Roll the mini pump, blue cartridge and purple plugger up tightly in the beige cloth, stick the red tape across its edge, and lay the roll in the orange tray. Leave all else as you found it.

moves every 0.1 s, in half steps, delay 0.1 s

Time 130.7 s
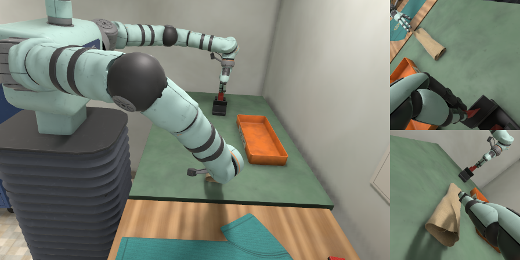C529 R527624398504598520518479596025t547587562i523621581m503629585e480532343 L541600534503595531509469595000t512466605i518457606m503459606e472543546

L498456502504500498500
L496454498512500499500
L496456496512500499500
L496474496508500499500
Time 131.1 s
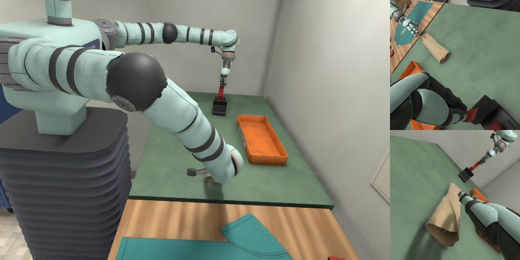C529 R527623398504598520518479596025t547587562i523621581m503629585e480532343 L541592535503595531509469595000t512466605i518457606m503459605e472540547

L496490496
hold
hold
hold
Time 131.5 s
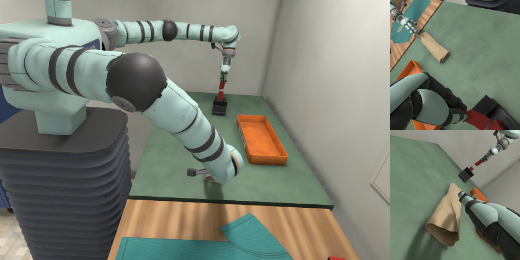C529 R527624398504598520518479596025t547587562i523621581m503629585e480532343 L541589535504594534509466593000t512466605i518457606m503459605e472538547

hold
hold
L492498479502510498500e502494496
L487500456507520495500
